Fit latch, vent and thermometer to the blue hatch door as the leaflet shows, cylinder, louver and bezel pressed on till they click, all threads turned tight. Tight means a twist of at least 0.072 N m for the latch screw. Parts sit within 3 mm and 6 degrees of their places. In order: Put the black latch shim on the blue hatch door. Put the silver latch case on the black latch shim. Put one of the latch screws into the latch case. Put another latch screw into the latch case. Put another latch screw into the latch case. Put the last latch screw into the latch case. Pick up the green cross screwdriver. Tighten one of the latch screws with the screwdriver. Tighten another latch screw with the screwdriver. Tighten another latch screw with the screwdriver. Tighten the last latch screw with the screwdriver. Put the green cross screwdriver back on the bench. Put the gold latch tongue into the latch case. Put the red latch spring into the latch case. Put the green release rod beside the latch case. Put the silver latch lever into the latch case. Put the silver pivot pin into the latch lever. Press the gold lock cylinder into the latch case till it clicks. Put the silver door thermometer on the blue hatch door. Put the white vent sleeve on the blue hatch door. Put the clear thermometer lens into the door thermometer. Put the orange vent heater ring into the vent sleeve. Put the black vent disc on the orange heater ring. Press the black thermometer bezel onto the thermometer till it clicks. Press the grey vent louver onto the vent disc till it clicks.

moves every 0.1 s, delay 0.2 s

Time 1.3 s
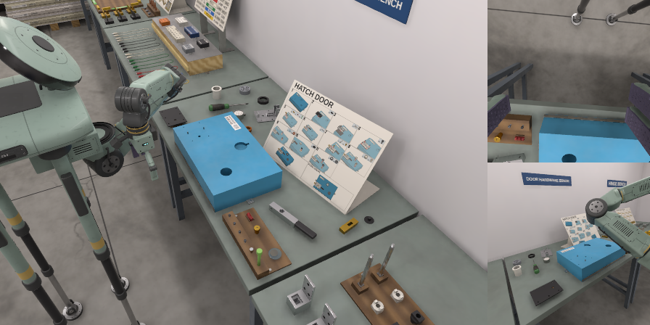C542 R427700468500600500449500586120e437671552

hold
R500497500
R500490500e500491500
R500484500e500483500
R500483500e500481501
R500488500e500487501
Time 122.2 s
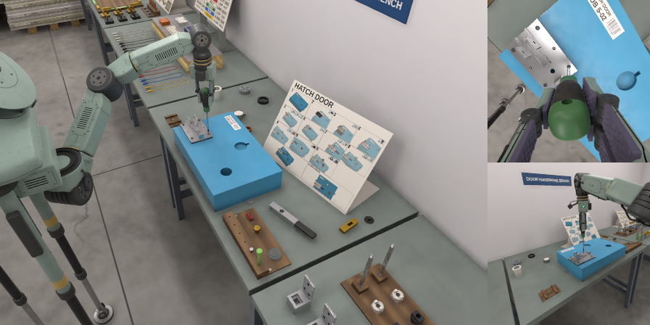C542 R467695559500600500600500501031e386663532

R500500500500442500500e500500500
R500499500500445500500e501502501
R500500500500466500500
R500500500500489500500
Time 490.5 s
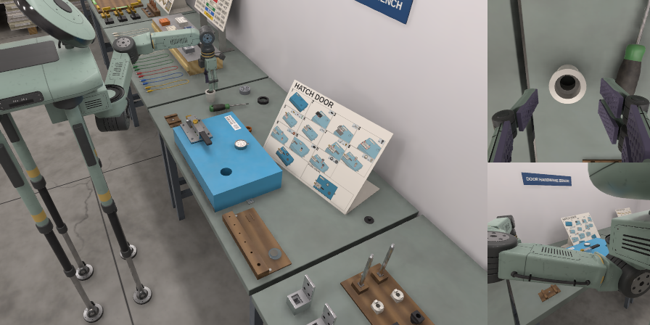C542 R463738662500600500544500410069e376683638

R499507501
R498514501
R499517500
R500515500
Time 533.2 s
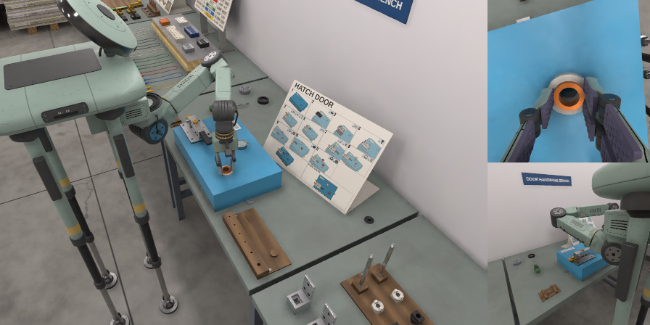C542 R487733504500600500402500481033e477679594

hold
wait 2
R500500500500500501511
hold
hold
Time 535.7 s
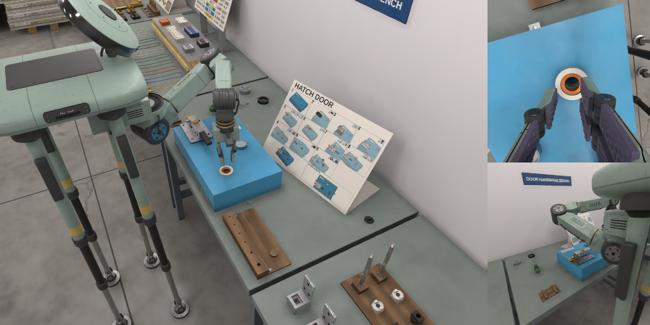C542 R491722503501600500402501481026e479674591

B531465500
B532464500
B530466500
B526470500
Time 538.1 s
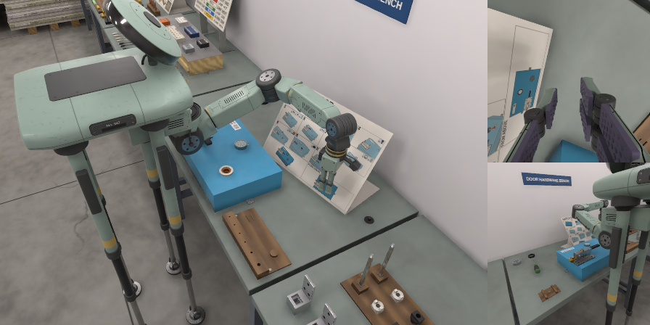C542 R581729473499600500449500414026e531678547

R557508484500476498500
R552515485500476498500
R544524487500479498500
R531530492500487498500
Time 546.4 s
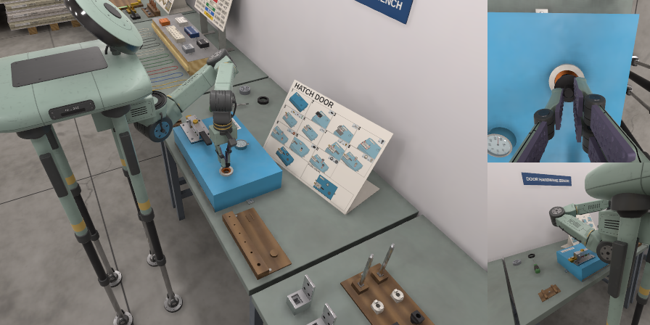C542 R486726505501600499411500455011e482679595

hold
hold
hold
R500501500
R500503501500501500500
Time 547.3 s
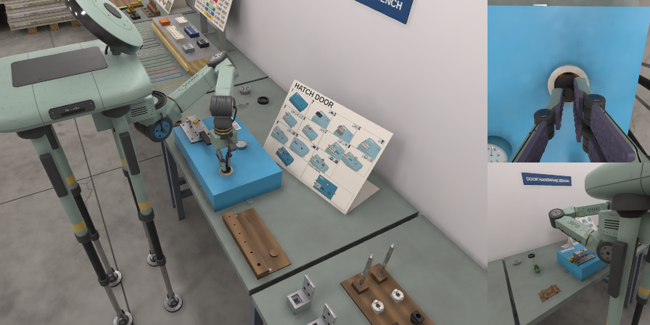C542 R486731506500600499410500456011e482681596

R500505500
R500505500
R500504500
R500500500
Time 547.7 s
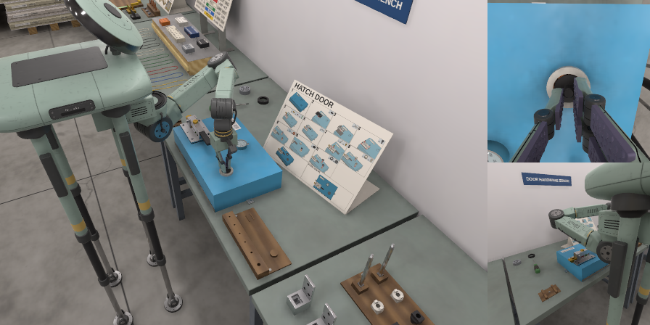C542 R486733506501600499410500456011e483681596

hold
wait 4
R500500500500500500510
R500500500500500500508
hold
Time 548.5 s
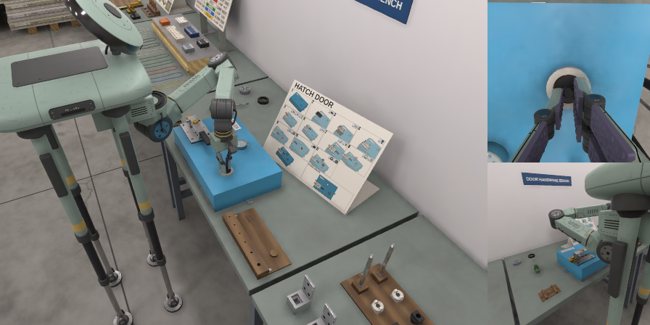C542 R486733506501600499410500456012e483681596

hold
hold
R500494500
R500486500500500500540
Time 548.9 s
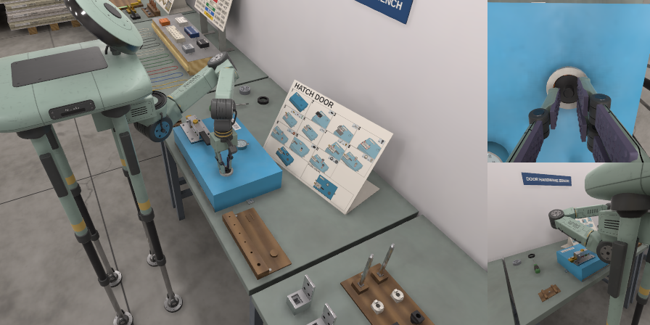C542 R486733506501600499410500456019e483681596

R502479506500498500540
R505477515500494500540
R508484530500489500540
R511496545500485500540
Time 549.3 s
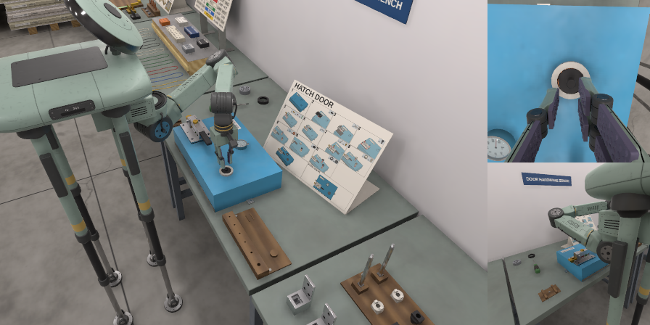C542 R487725509501600499412500452029e479679598

R514504554500482500538
R515506555500481500500
R514506555501481501500e452503529
R514505555501481500500e450496523
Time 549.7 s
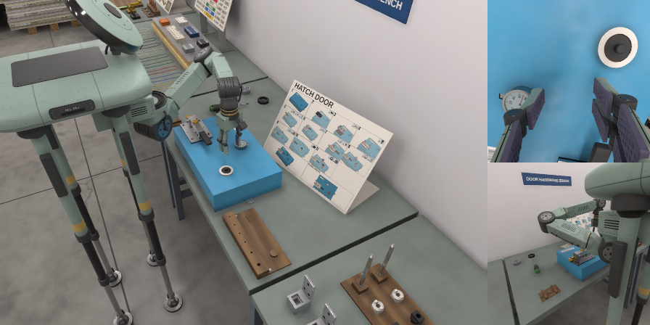C542 R493725531501600499427500431064e463684614

R515505556501481500500e455501519
R514506554501481500500e464508515
R514506554501481500500
R515505554501481500500e470504509
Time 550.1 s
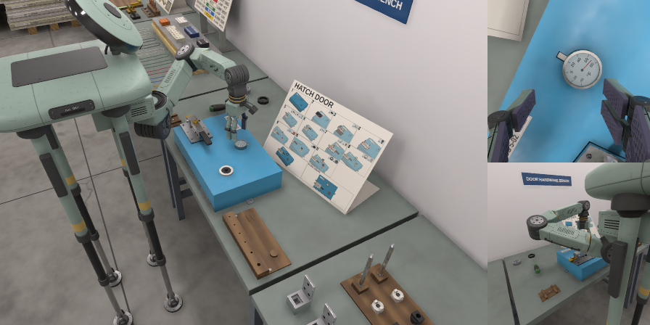C542 R500727555500600499450499413075e443686623

R515505554501481500500e469490503
R515506555501481500500e473489501
R514505555501482500500e481497502
R515505555501482499500
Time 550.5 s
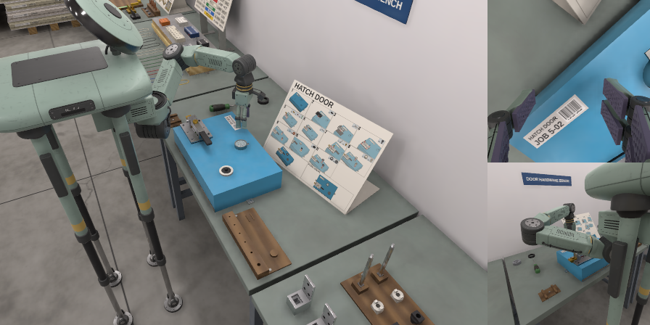C542 R505730576500600499474499403075e433685626

R516506555501481499500
R515506554501481500500
R515506555501481500500
R515505555501481499500
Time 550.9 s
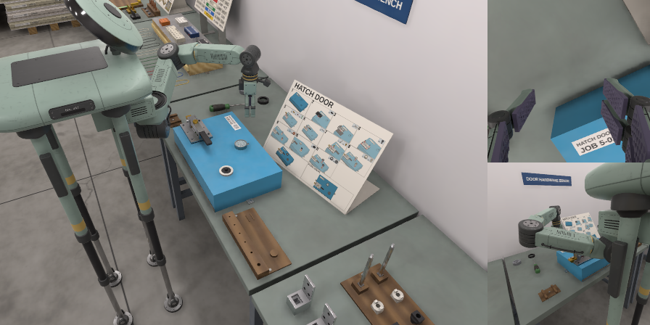C542 R513732603500600499506499400075e427686627

R516505555501481499500
R516506554501481500500
R516506555501481500500
R516506555501481500500
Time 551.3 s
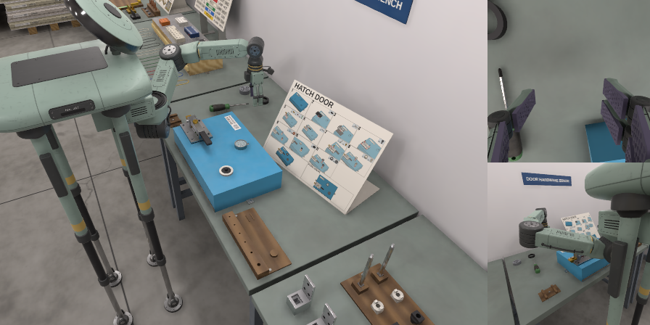C542 R519734627500600499534499406075e430687627

R516507553501481500500
R516510552501481499500
R513516542502485499500
R509523528502491500500
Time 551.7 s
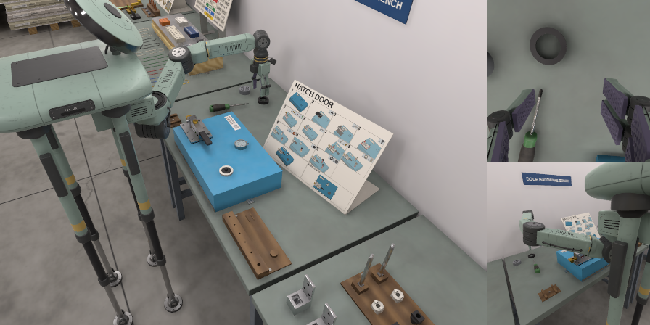C542 R525738651500600498560499420075e440690625

R506523513501496500500
R504518504
R502510500
hold
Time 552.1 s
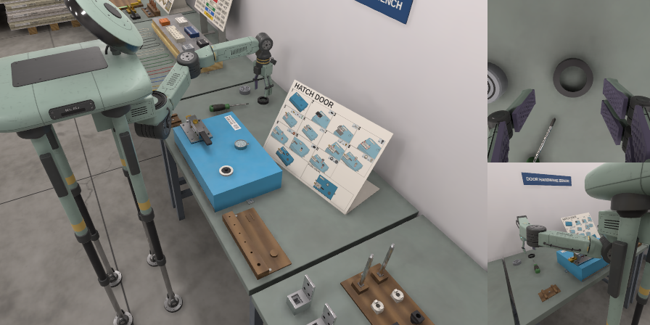C542 R528747659499600499567500426075e445694625

R500501500
hold
hold
R502505499
R505513499501500499500
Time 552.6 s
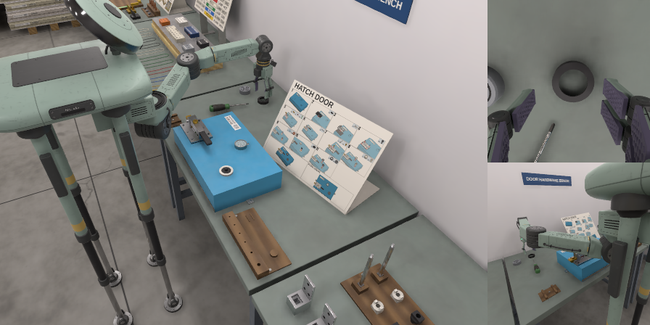C542 R528748659500600500567500425075e445695625

R505518499
R503518500
R502515500
R501510500
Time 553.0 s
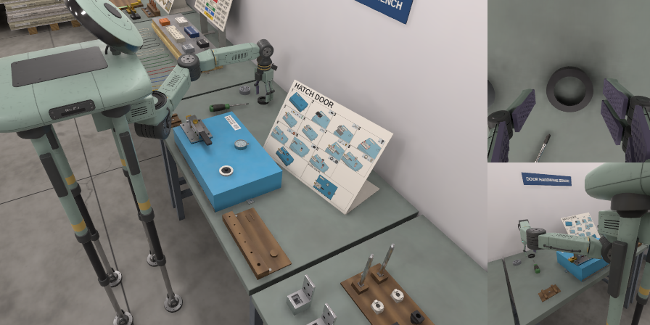C542 R530754659500600500567500425075e445698626

R500506500
hold
hold
R500500500500500500473
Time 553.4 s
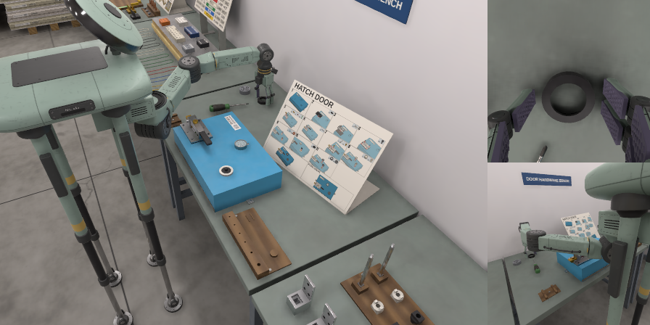C542 R530758659501600500567500425075e445700626

hold
hold
hold
hold
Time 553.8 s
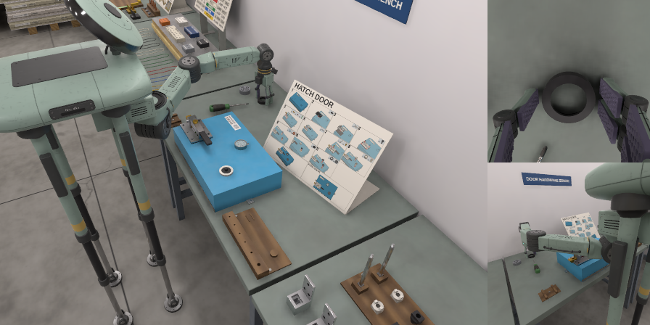C542 R530758659501600500567500425060e445700626

hold
hold
hold
R500498500
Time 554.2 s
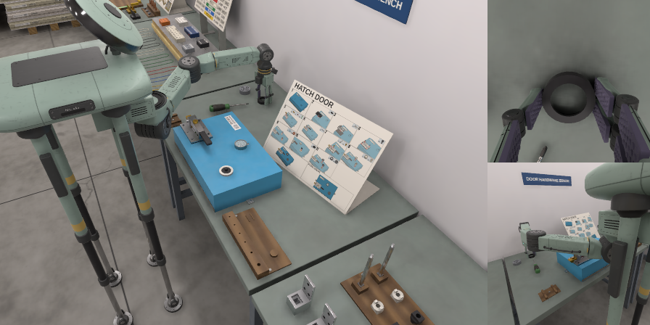C542 R530758659501600500567500425057e445700626

R500490500
R500483500
R500482499
R500487499
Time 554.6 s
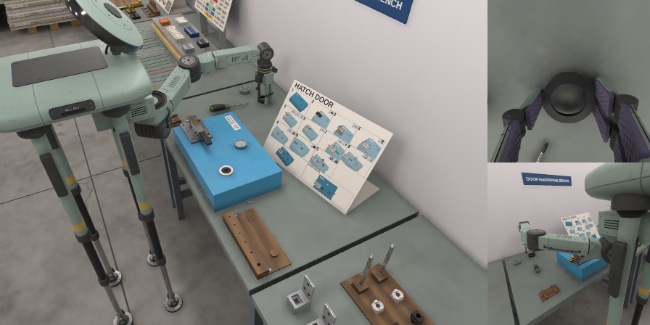C542 R530754659501600500567500425056e445698625

R500493500
hold
hold
R500499499
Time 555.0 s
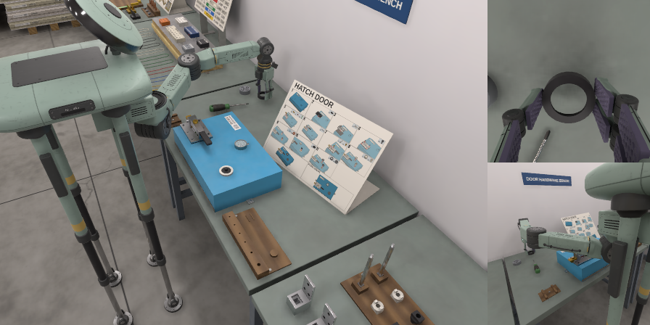C542 R530750658501600500567500425056e446696625

R499492497500501500500
R498484492500502500500
R494483475500509500500
R490486458500517500500
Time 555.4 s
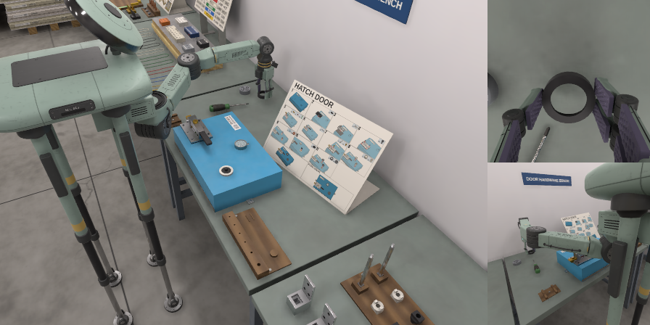C542 R530748657501600500566500425056e445695625

R488488449500520500500
R487489446499521501500
R487490445499522501500e484497502
R487490444498522501500
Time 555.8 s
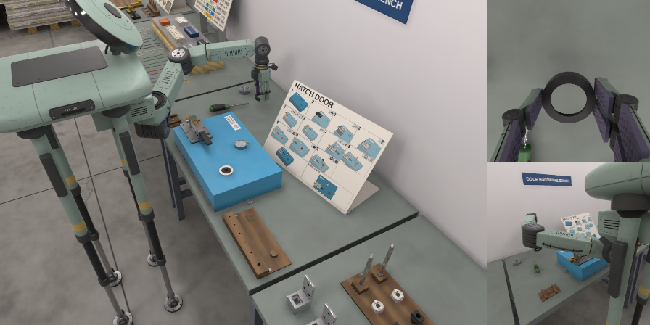C542 R524741636501600502542501409056e434690627

R487490444498521501500
R487490444499521500500
R487490443499522500500
R487490444499522501500
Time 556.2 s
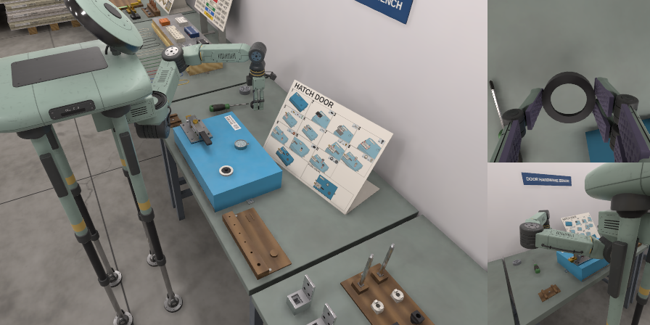C542 R518736612501600501510501401056e429688627

R487490444499522501500
R488490445499521501500
R488490444499522500500
R487490445499521500500
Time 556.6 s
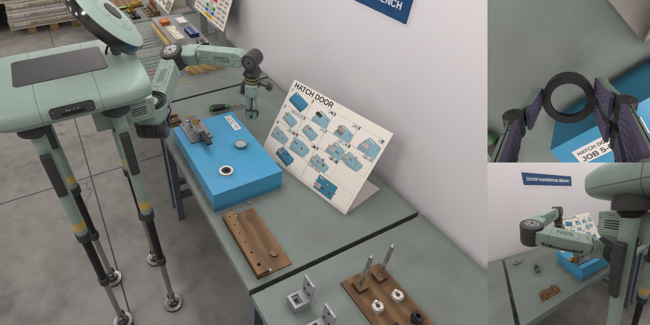C542 R512732587501600501477501403056e431685626

R487489443499522501500
R487489443499522501500
R488490445499521500500
R488492446499520500500
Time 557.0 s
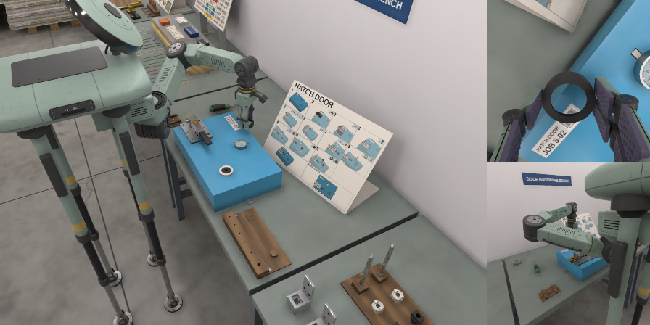C542 R506727563501600500447501415056e440682623

R489496454499518501500
R492502466499514501500
R496507481499507500500
R499510492
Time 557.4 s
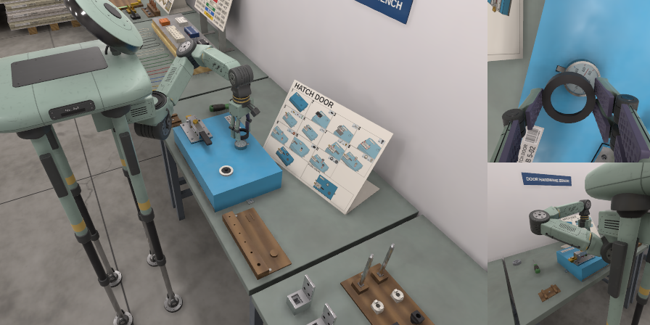C542 R501726544501600500427501432056e451679618

R500507498
hold
R500500500
R500500500500501500500
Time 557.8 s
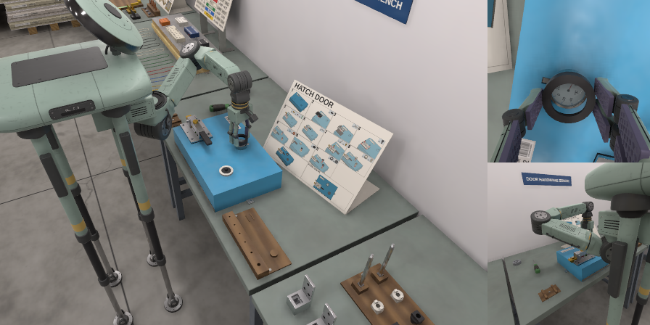C542 R501729542501600499426500433056e453680618

hold
hold
hold
R500502499500499500500
R501504499
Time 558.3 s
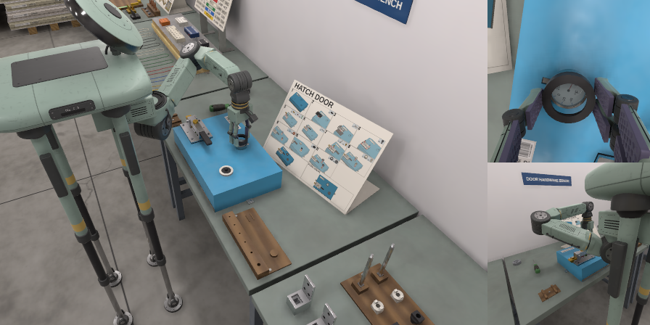C542 R501729542501600499425500434056e453680618

R501505500
R500505500
R500505500
R500505500
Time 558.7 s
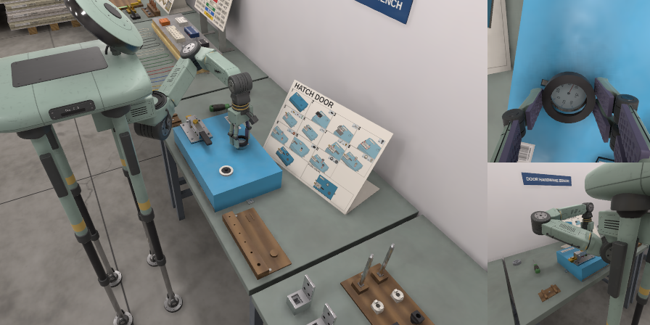C542 R501731541501600499426500433056e453680618

R500505500
R500505500e502505501
R500506500
R500505500
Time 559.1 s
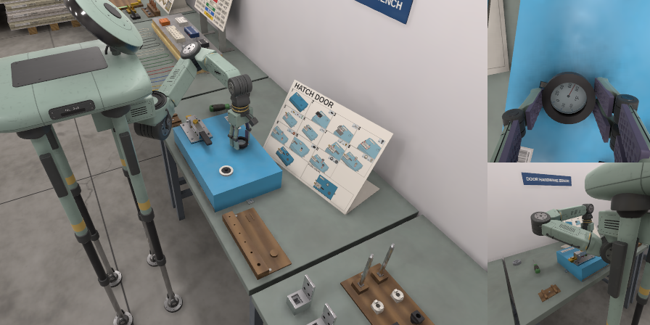C542 R501733541501600499425500433056e453682618

R500500500
R500499500
hold
hold
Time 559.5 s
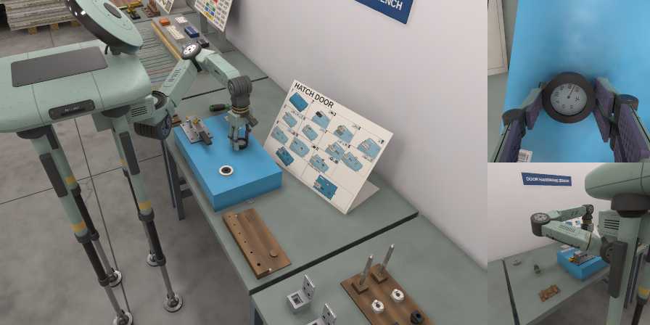C542 R501733541501600499425500433056e453682618

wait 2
R500503500
R500506500
R500508501
R500510501
R500510500
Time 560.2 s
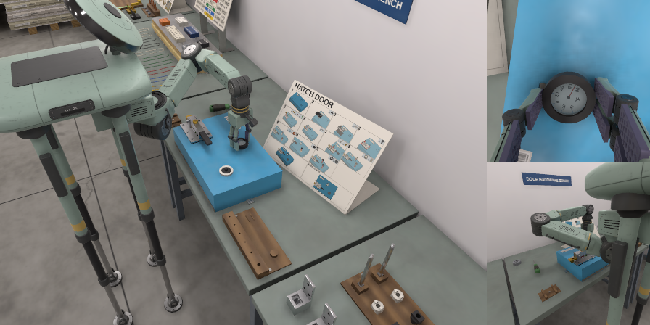C542 R501733541501600499426500433056e454682618

hold
R500505500
R500501500
R500500500
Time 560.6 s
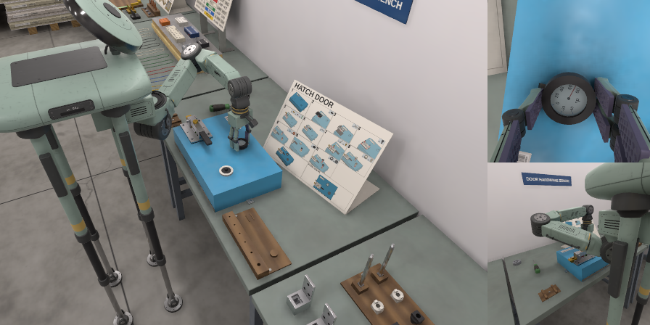C542 R501734541501600499426500433056e453683619

R500498500500500500490
hold
hold
hold
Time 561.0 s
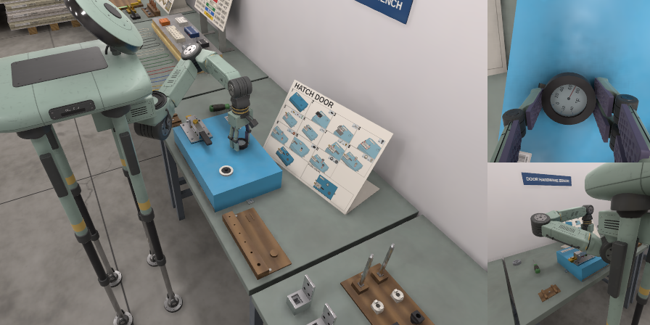C542 R501734541501600499426500433056e453682618

hold
hold
R500500500500500500512
hold
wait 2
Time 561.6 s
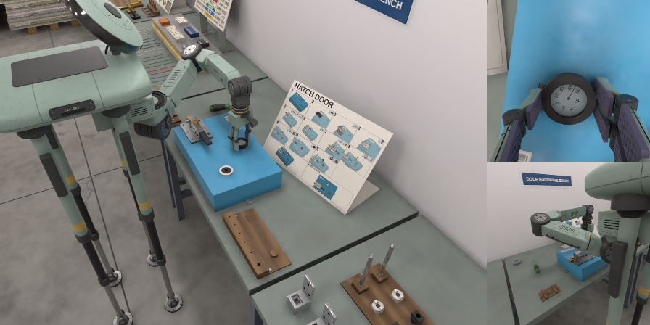C542 R501734541501600499426500433060e453682618

R500495500
R500486500
R500480506500498500509
R500478517500495500500
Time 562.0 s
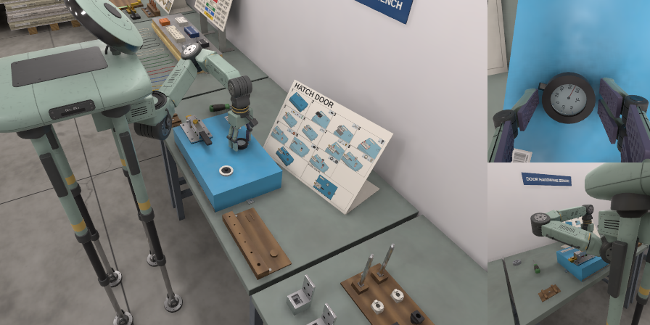C542 R501733541501600499426500433068e453682618

R501484532500490500500
R502497547500485500500
R502506556500482501500
R501507557501482500500
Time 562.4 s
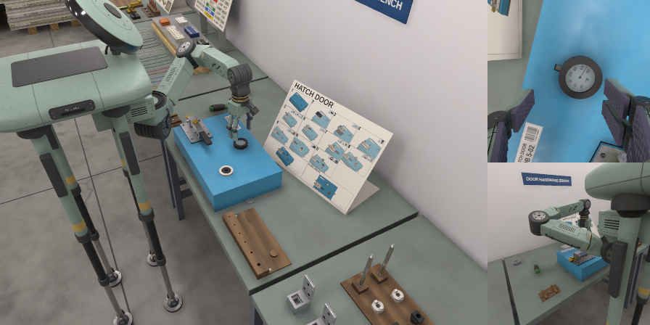C542 R501724549501600499431500427077e447680620

R501507557501482500500
R501507557501482500500
R502508559501481500500
R502508559501481500500
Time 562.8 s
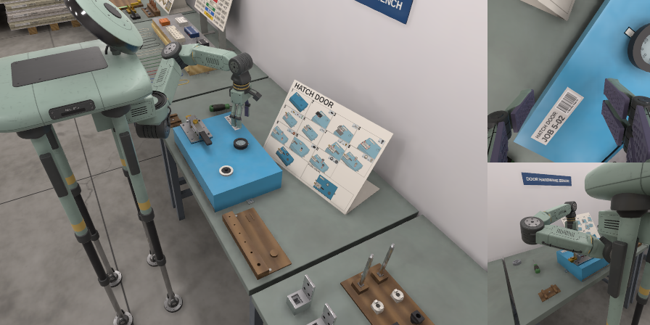C542 R502727577501600499457500410077e427685627

R502507557501482500500
R502507558501481500500
R502507558501481500500
R502507557501482500500
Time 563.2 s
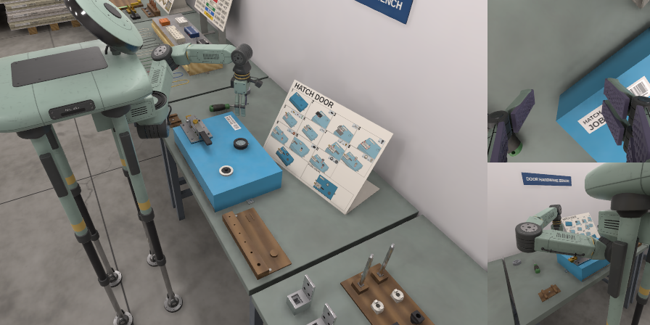C542 R503730599500600500480500402077e419688628

R502507558501482500500
R502507557501481500500
R502508557501481500500
R502508558501481499500
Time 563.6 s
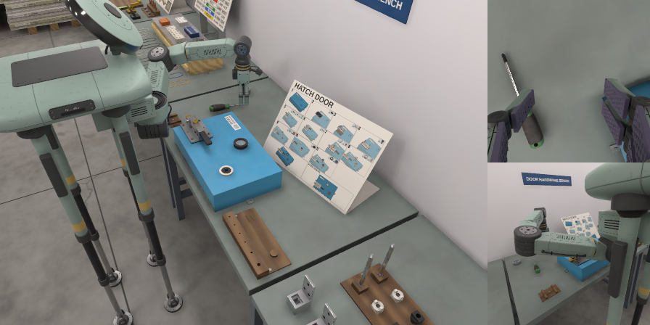C542 R504733625500600500509500400077e415689628

R503507557501482499500
R503507558501482500500
R503507559501482500500
R503507558502482500500
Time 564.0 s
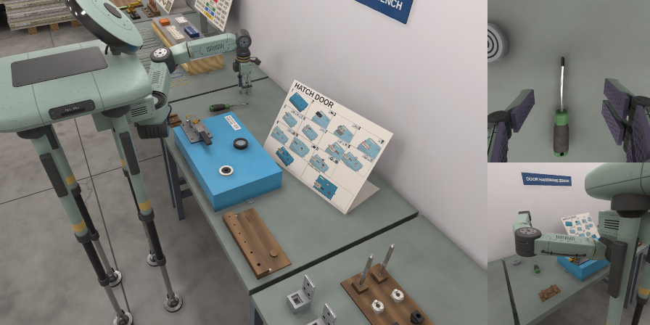C542 R505737653500600499540499408077e421691629

R503509551502483500500
R503511539502487500500
R502513525502492500500
R502513511
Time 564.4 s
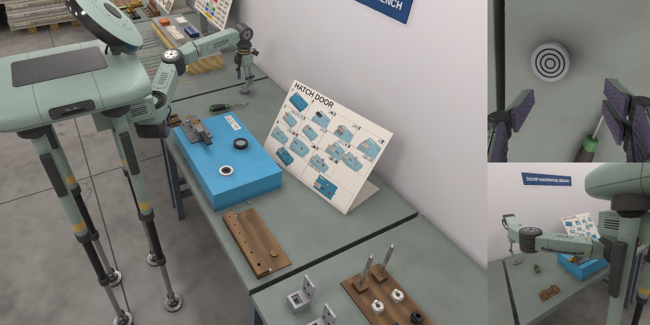C542 R505740677500600499562499422077e432694628

R502510503501499499500
hold
hold
R501500500
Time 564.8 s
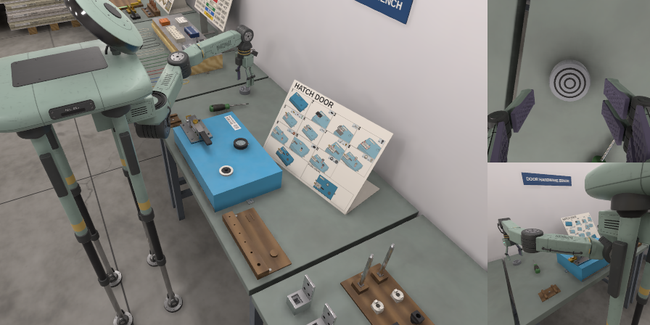C542 R506745682500600500566500425077e434696628

hold
R501505500
R502513500500500501500
R502520500
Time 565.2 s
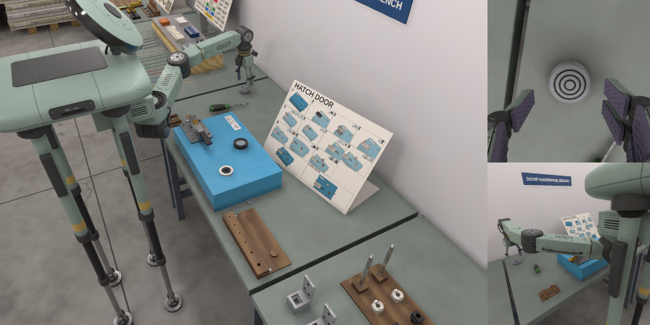C542 R506746682501600500566500425077e434696628

R502522500
R501519501
R500513500
R500507500
